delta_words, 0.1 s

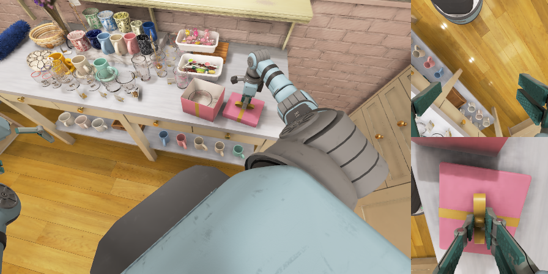R 187 604 531, 0 100 0, 27 0 96, 18. L -507 437 199, 0 100 0, -76 0 -65, 120. Camera 655, 0 86 50, 100 0 0

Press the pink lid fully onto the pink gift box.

R right 0 close 18 L right 0
